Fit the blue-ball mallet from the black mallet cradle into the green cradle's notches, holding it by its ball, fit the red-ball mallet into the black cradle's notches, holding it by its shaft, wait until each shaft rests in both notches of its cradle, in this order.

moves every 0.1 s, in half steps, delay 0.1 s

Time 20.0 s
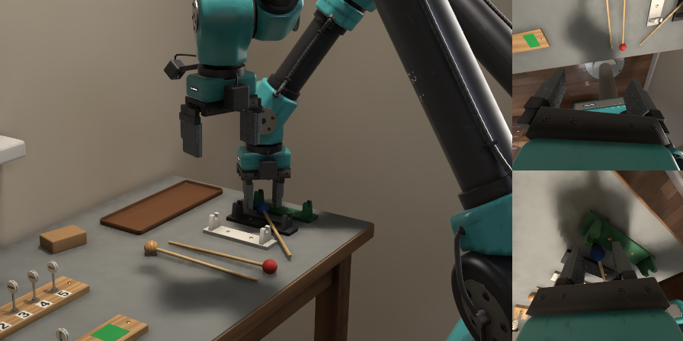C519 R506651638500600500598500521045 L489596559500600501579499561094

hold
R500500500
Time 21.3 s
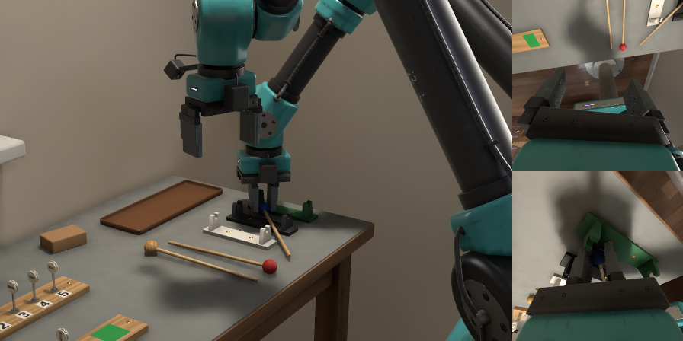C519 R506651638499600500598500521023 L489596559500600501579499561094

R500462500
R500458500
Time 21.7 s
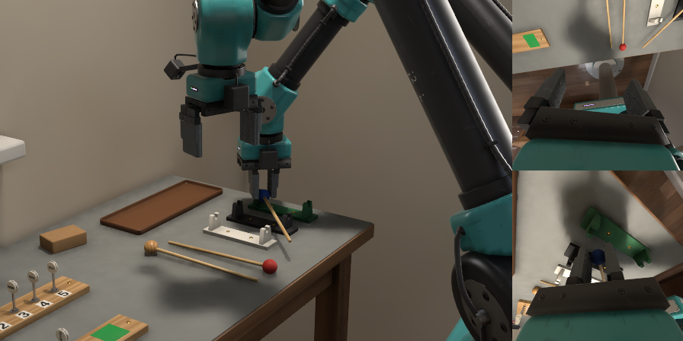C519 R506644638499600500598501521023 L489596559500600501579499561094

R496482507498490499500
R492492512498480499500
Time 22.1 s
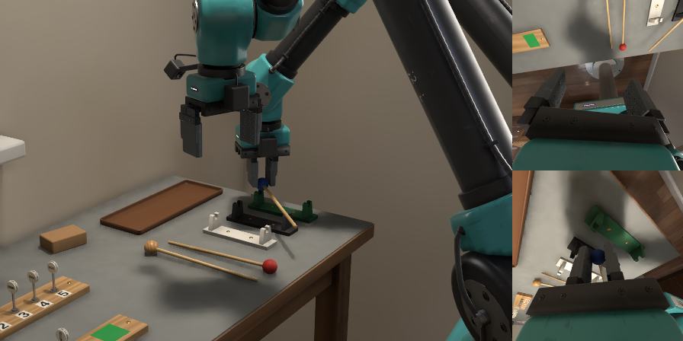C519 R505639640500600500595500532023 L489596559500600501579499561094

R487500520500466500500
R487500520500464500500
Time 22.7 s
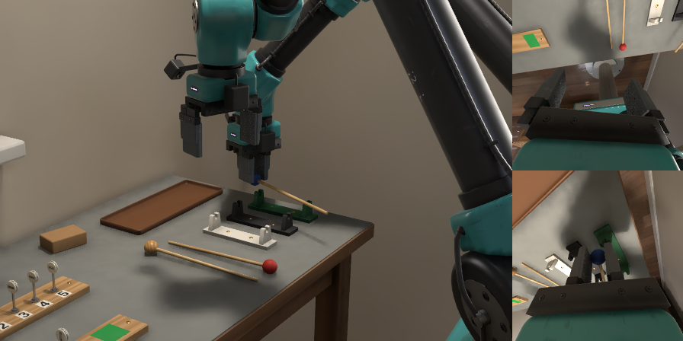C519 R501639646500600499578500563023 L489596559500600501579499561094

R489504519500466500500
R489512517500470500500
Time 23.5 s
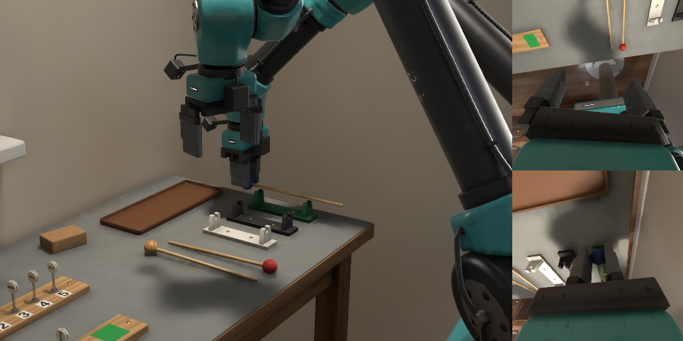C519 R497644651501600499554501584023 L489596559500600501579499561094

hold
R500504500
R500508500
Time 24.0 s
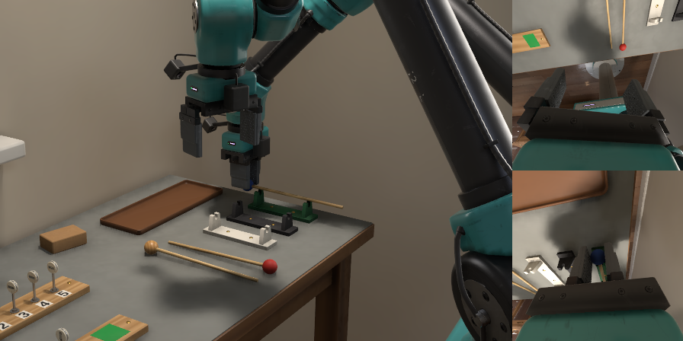C519 R497645651501600499554501584023 L489596559500600501579499561094

R500514500
R500510500
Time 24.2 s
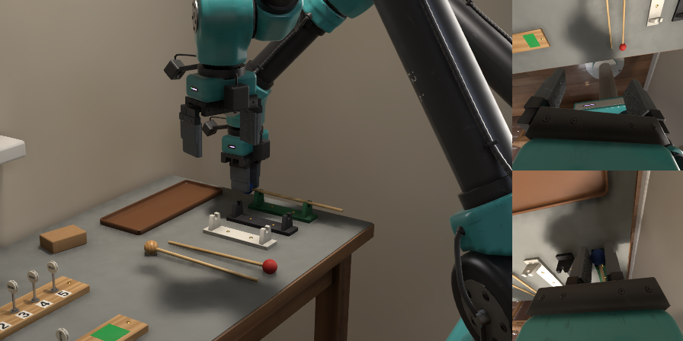C519 R497647651501600499554501584023 L489596559500600501579499561094

hold
hold
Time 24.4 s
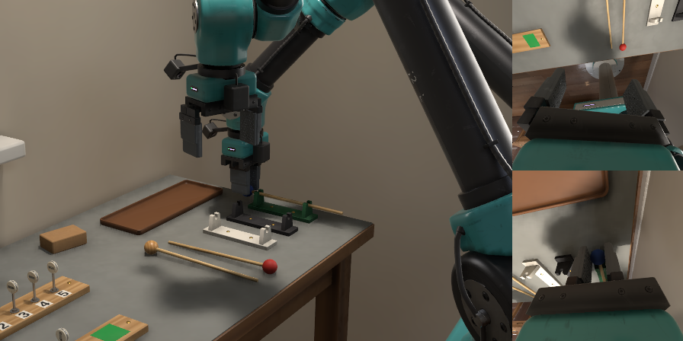C519 R497648651501600499554501584023 L489596559500600501579499561094

hold
R500500500500500500521
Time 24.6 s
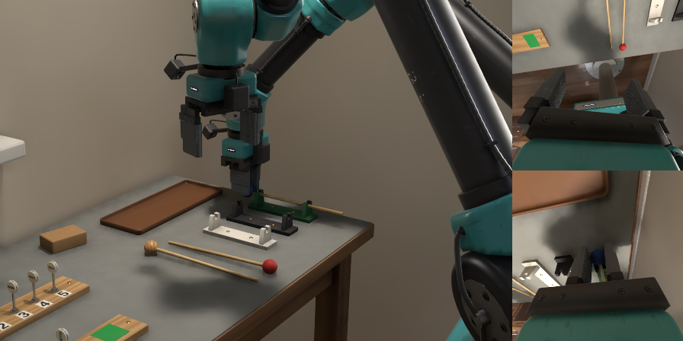C519 R497648651501600499554501584023 L489596559500600501579499561094

hold
hold
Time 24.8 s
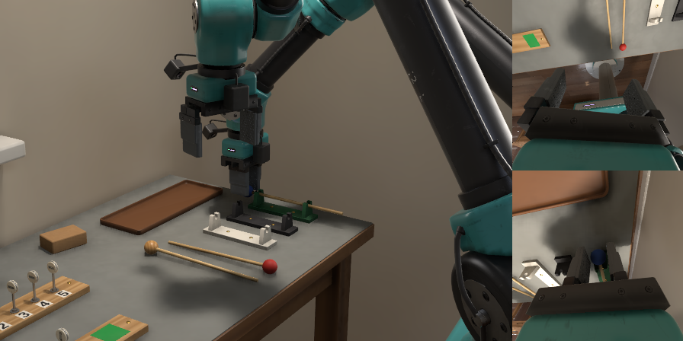C519 R497648651501600499554501584039 L489596559500600501579499561094

hold
hold
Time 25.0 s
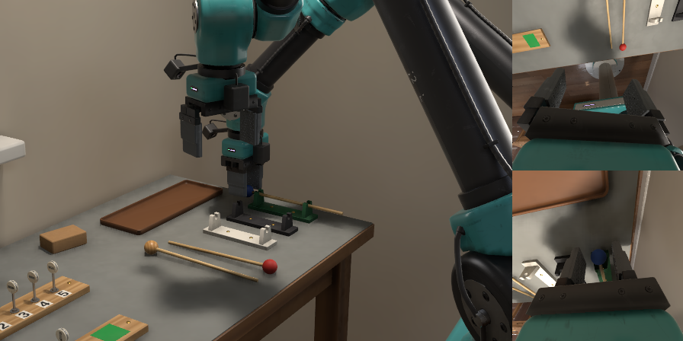C519 R497648651501600499554501584044 L489596559500600501579499561094

hold
R500496500 L501500503500498500500
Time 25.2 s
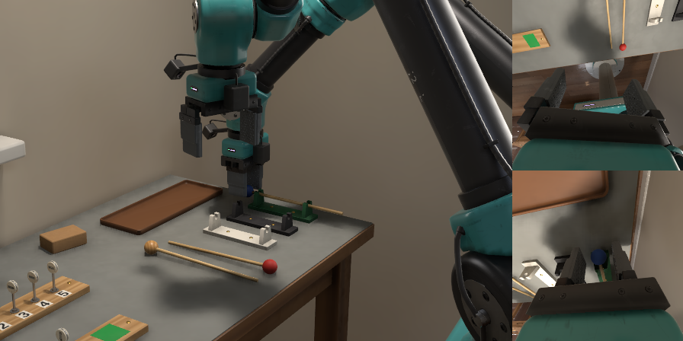C519 R497648651501600499554501584044 L489596559500600501579499561094

R500488500 L504502508500496500500
R500476500 L509512516500492500460
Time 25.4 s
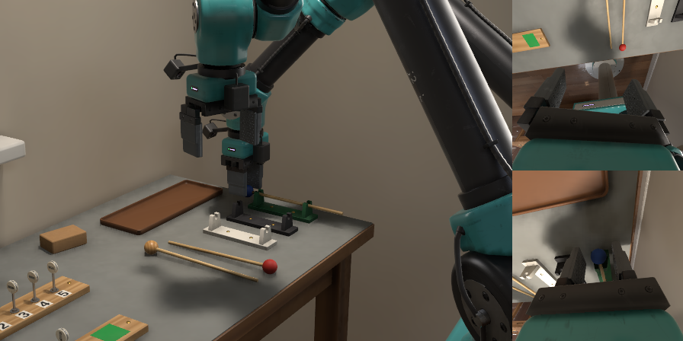C519 R497647651501600499554501584044 L489596560500600501578499562094

R500462500 L513528523500488500460
R505450503 L519548530500486500460
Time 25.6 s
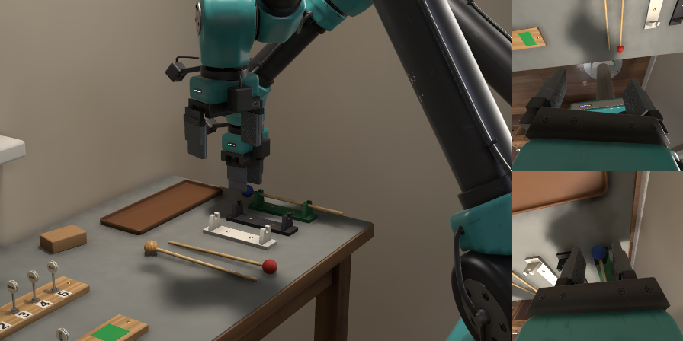C519 R497644651501600499554501584044 L490598562500600501576499565087

R514442507 L521564533500482500460
R532440517 L521576536500482500460
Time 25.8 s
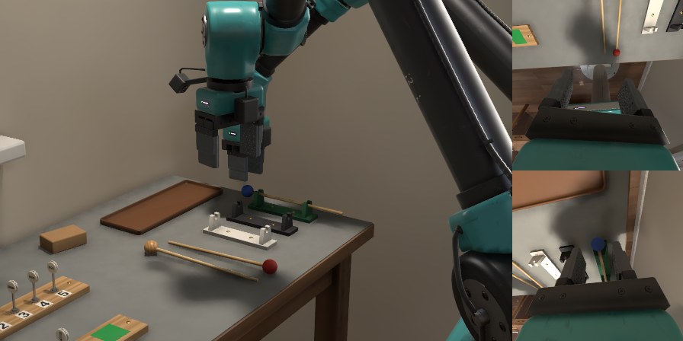C519 R498638652501600499554501584044 L492604565500600501572499569069

R553440526 L521582536500482500468
R569440534 L521584536500482500500
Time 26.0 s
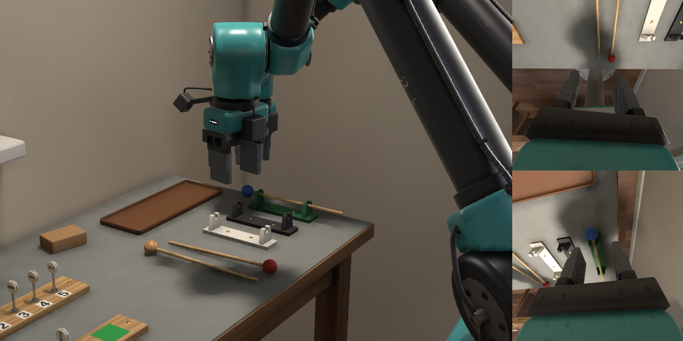C519 R504630655501600499554501584044 L495615570500600500566500576047

R578440538 L521584533500482500500
R586444541 L519580530500484500500
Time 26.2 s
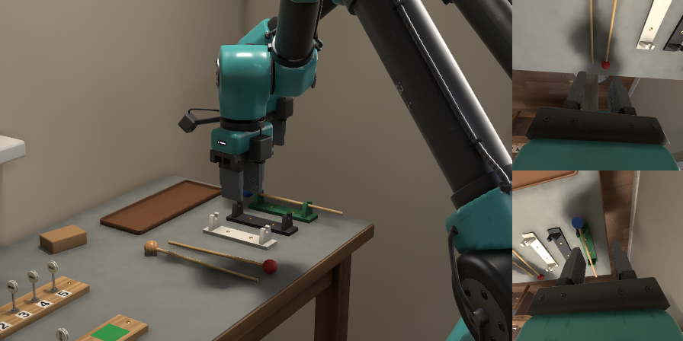C519 R513623659501600499554501584044 L497624574500600500560500580033

R588450545 L515574524500486500500
R586464544 L510560517500490500500
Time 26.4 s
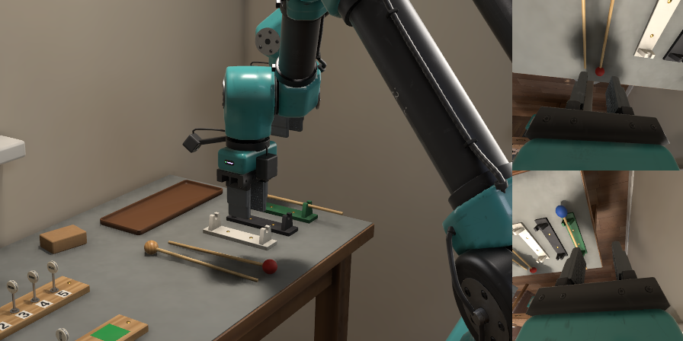C519 R520618662500600499554501584044 L499631576500600500557500582033

R585478543 L504540508
R583488542 L501522503
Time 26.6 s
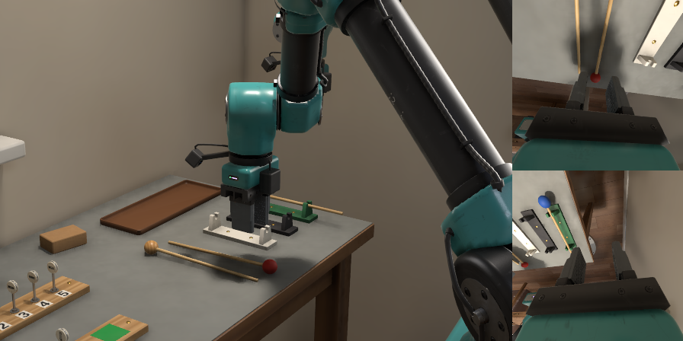C519 R530615667501600499554501584044 L500637578500600500554500584033

R575496536 L500508500
R560500529
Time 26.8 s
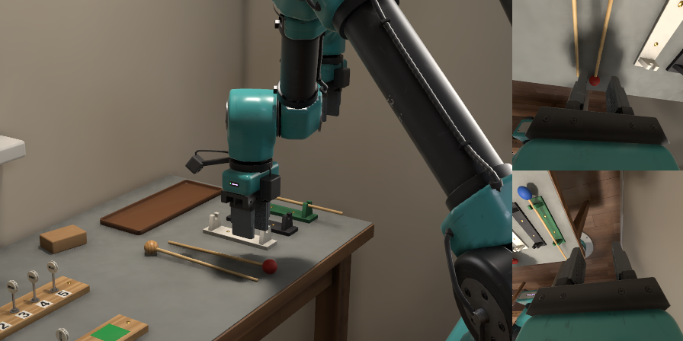C519 R541614672501600499554501584044 L500639578500600500554500584033

R541500521
R524500511
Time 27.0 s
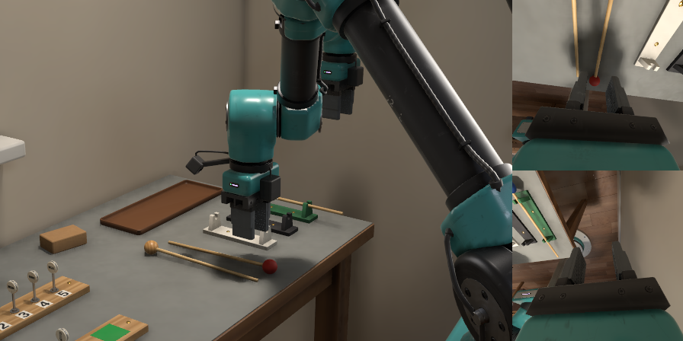C519 R545614674501600499554501584044 L500639578500600500554500584033

hold
R502500501
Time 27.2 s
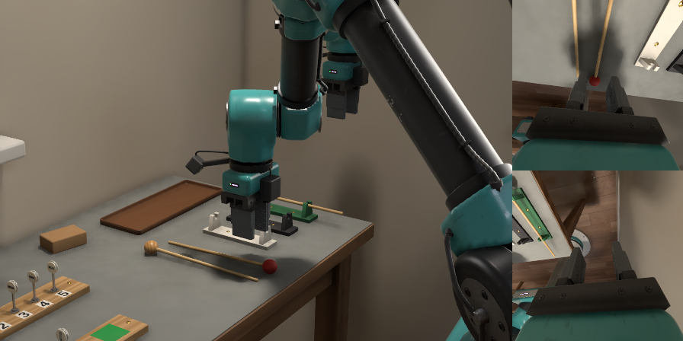C519 R547614675501600499554501584044 L500639578500600500554500584033

hold
hold
L492508504
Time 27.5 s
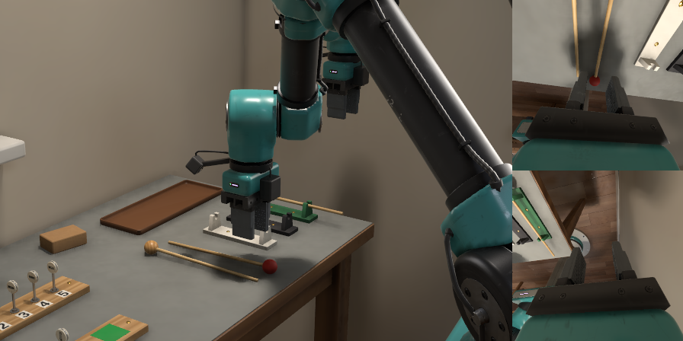C519 R547614675501600499554501584044 L500639578500600500554500584033

L483518510
L477532516
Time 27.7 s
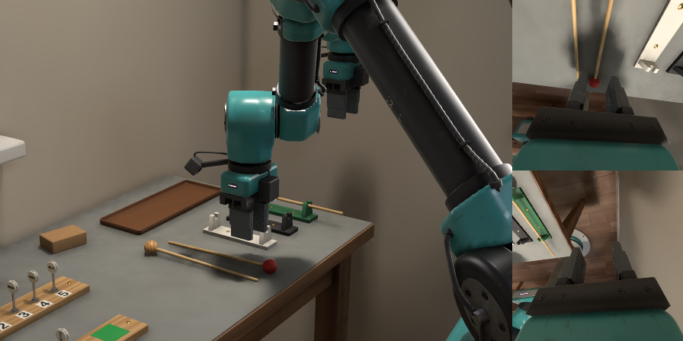C519 R547614675501600499554501584044 L498641579500600500554500584033

L475542519502500501500
L482550512
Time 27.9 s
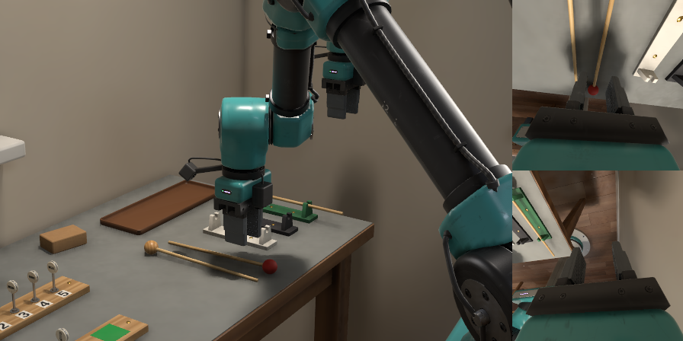C519 R547614675501600499554501584044 L495645581500600500554500584033

L491546506
L496534502
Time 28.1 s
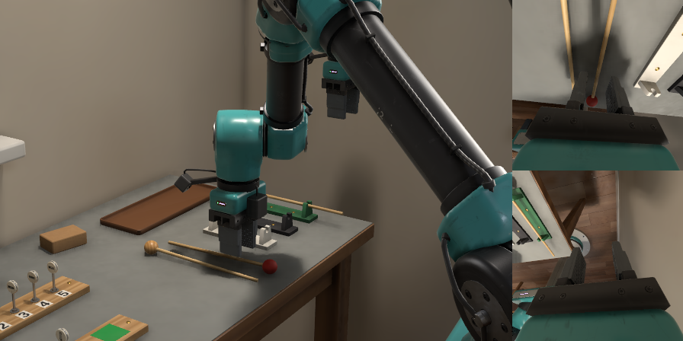C519 R547614675501600499554501584044 L494650582500600500554500584033

L500524500
L500512500
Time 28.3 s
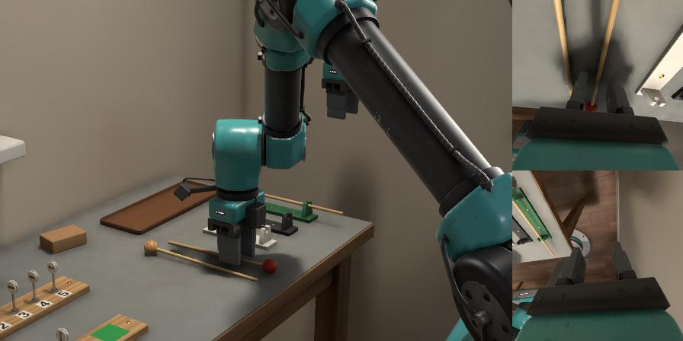C519 R547614675501600499554501584044 L494653582500600500554500584033

hold
hold
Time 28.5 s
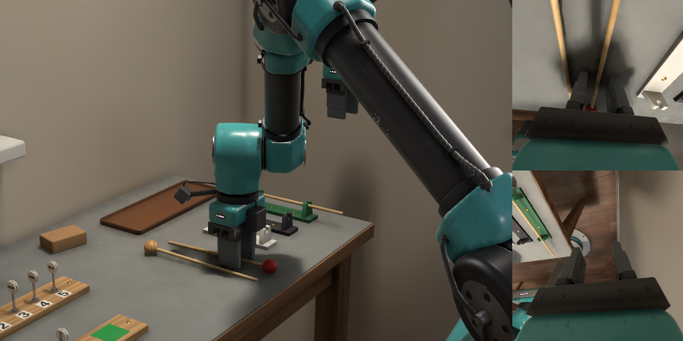C519 R547614675501600499554501584044 L494653582500600501554500584033

L501500498500500500468
hold
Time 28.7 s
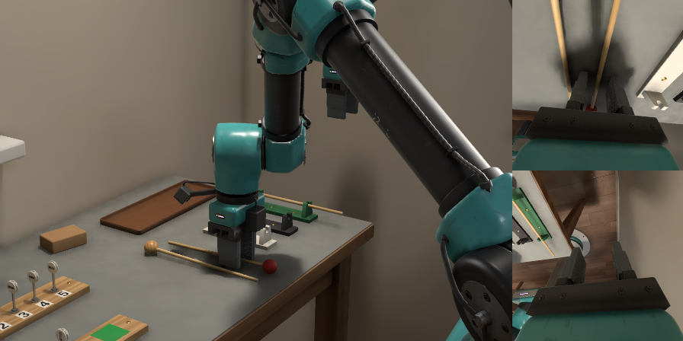C519 R547614675501600499554501584044 L494653582500600501554500584033

L500500500
hold
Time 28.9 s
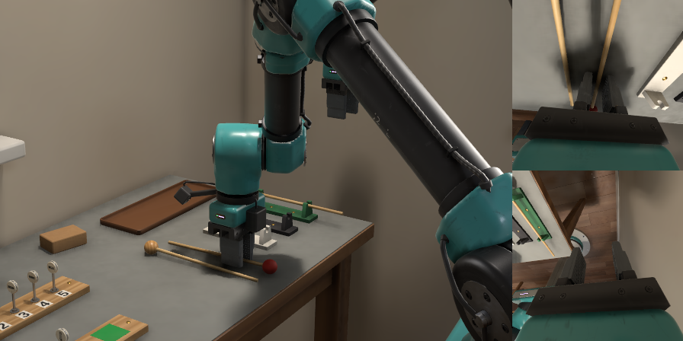C519 R547614675501600499554501584044 L494653582500600501554500584016

hold
hold
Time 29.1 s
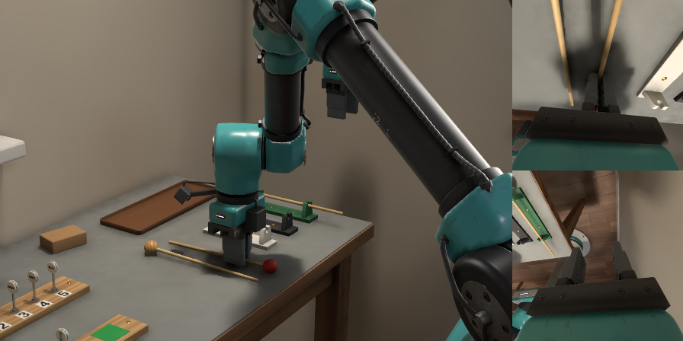C519 R547614675501600499554501584044 L494653582500600501554500584005

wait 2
L500492500
L500482500
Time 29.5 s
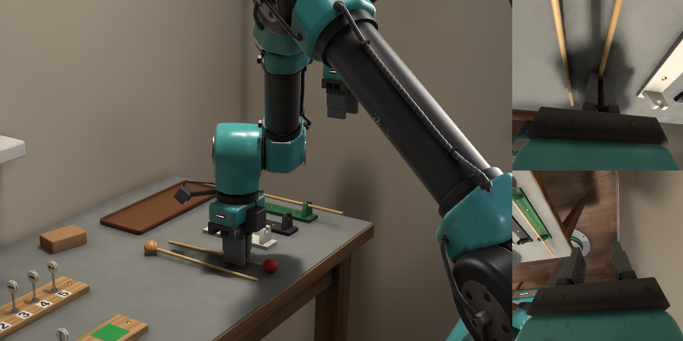C519 R547614675501600499554501584044 L494653582500600500554500584005

L500468500
L501458503
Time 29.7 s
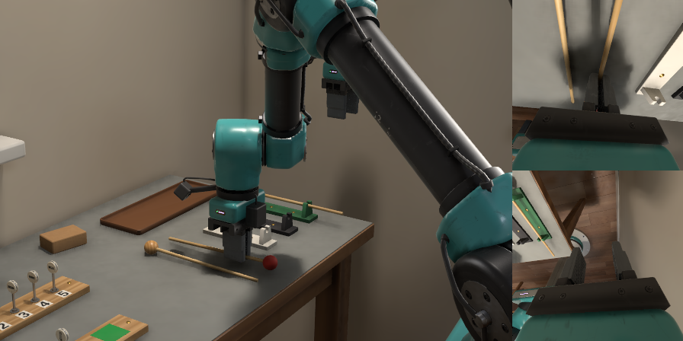C519 R547614675501600499554501584044 L494650582500600501554500584005

L504456512
L509458526
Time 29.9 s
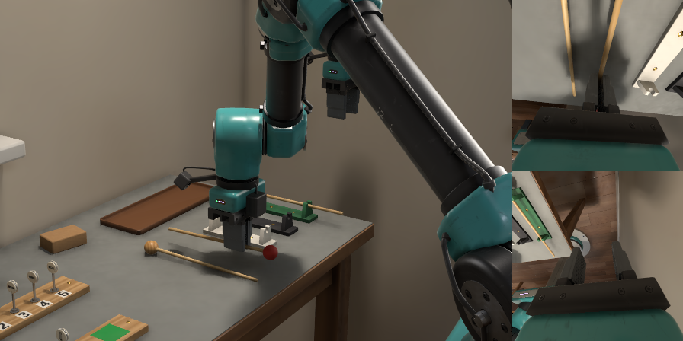C519 R547614675501600499554501584044 L495645583500600501554500584005

L515468549499500502500
L522482568501498503500
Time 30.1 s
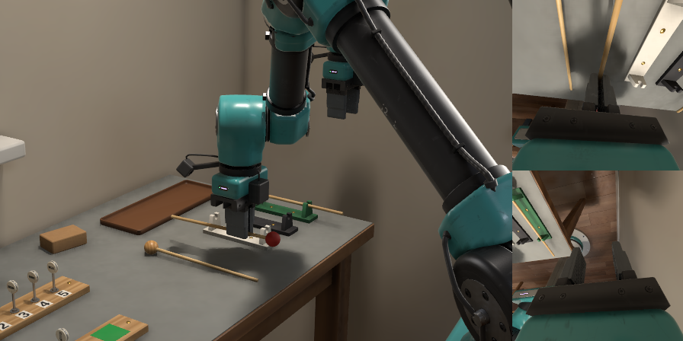C519 R547614675501600499554501584044 L496641586500600501554500584005

L528492584
L529498592503500502500
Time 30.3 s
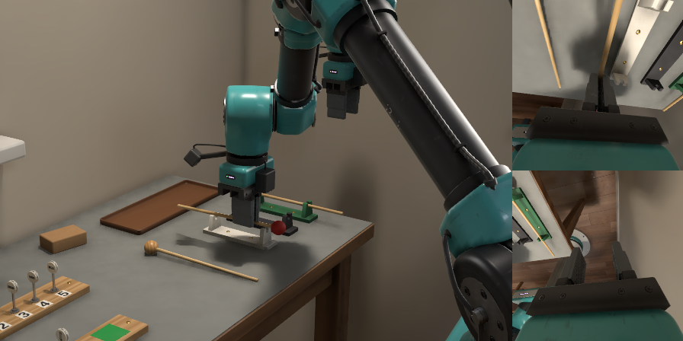C519 R547614675501600499554500584044 L499640597499600501554500584005

L530504595502500504500
L531506591
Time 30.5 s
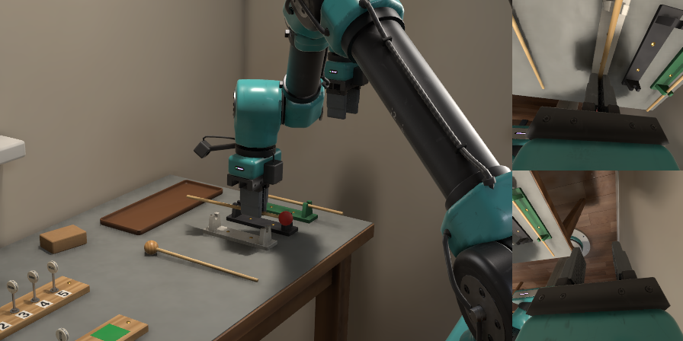C519 R547614675501600499554500584044 L502640605498600501554500584005

L528514579502500501500
L521520565503500502500
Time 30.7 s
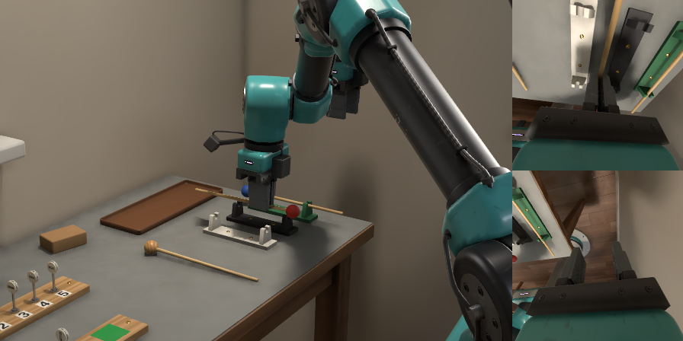C519 R547614675501600499554501584044 L506641616497600502554500584005

L514520541
L507514522
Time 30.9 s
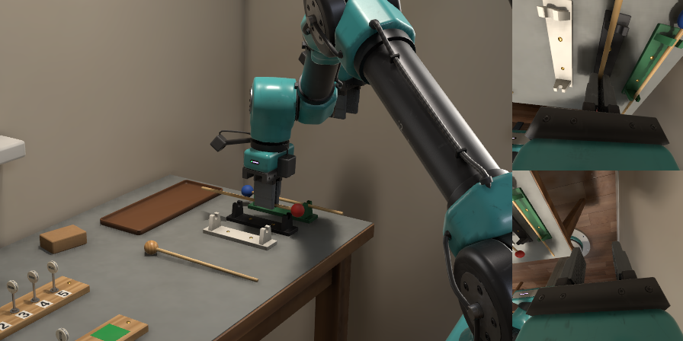C519 R547614675501600499554501584044 L508644621496600502553500584005

hold
hold
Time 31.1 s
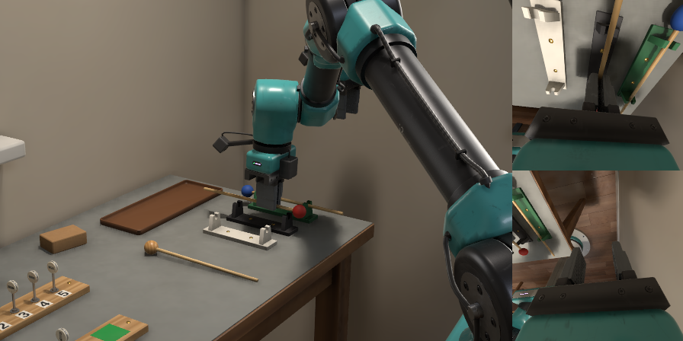C519 R547614675501600499554501584044 L508644622496600503553500585005

hold
L498506499
